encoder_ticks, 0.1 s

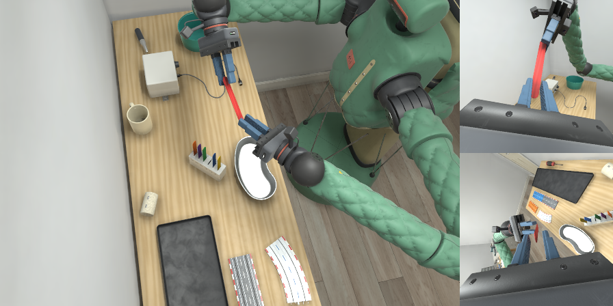R joints 86 13 -43 97 -79 81 49, 680 176 457, -6 82 -57, 58 -44 -69, 26. L joints -21 102 38 129 -20 12 -69, 647 272 392, 58 -82 -3, -78 -54 -32, 17. Torso joints 457. Camera 820 757 1255, -12 -42 -90, -98 21 3
3031,2194,1557,3147,1148,2971,2606,26,1810,3209,2482,3511,1822,2181,1259,17,457

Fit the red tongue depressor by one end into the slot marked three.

3032,2193,1557,3146,1148,2972,2607,0,1810,3209,2482,3511,1822,2182,1259,0,457
